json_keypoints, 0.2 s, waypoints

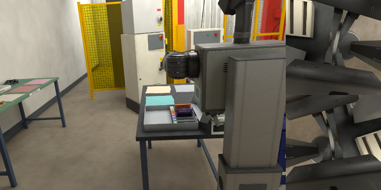R 282 -34 83, -1 57 -82, 100 1 0, 9. L 282 13 83, 0 -34 -94, -100 -1 0, 9. Base. Camera -895 367 662, 95 6 -31, 4 -100 -6
{"right": {"points": [282.7, -102.9, 180.8, 267.7, -34.1, 82.6, 296.2, -33.9, 82.5]}, "left": {"points": [281.7, 54.3, 196.0, 267.3, 13.1, 83.3, 295.8, 13.3, 83.2]}, "base": [0.0, 0.0, 0.000]}

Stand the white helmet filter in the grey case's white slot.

{"right": {"points": [282.5, -103.1, 180.6, 269.2, -34.1, 82.5, 294.9, -34.0, 82.4]}, "left": {"points": [281.3, 54.6, 196.0, 268.2, 13.4, 83.3, 294.1, 13.5, 83.2]}}
